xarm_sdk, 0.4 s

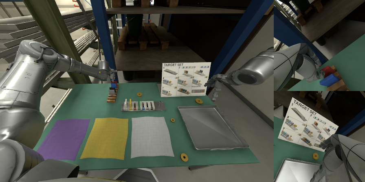R 593 -345 253, 0 0 -100, 99 -14 0, 104, tips 9 -10 133, 25 112 135, 7 113 135, -11 113 131. L 795 359 95, 0 0 -100, -99 -16 0, 8, tips 16 -33 134, 16 -68 135, 7 -47 80, -11 -44 71. Base. Head 10 44. Camera 137 14 634, 70 13 -70, 18 -98 0
right.set_servo_cartesian([593.4, -344.5, 253.2, 180.0, 0.0, 82.2])
right.set_gripper_position(850)
right.move_thumb(8.8, -10.0, 133.1)
right.move_index(24.9, 112.2, 134.9)
right.move_middle(6.5, 112.7, 135.3)
right.move_ring(-11.4, 113.1, 131.3)
left.set_servo_cartesian([795.0, 359.2, 94.9, -179.9, -0.1, -80.8])
left.set_gripper_position(69)
left.move_thumb(15.7, -33.1, 133.8)
left.move_index(16.4, -68.0, 135.3)
left.move_middle(7.0, -47.3, 80.1)
left.move_ring(-10.7, -43.9, 70.9)
base.move(0.0, 0.0, 0.0)
head.move(10.1, 44.0)

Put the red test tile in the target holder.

right.set_servo_cartesian([593.7, -344.3, 253.1, 180.0, 0.0, 82.2])
left.set_servo_cartesian([794.4, 358.4, 90.7, -180.0, -0.1, -80.2])
left.move_thumb(15.1, -33.2, 133.7)
left.move_index(16.1, -68.1, 135.3)
left.move_middle(6.9, -47.3, 80.2)
left.move_ring(-10.6, -43.9, 71.0)
base.move(0.1, 0.0, 0.0)
head.move(10.1, 44.2)
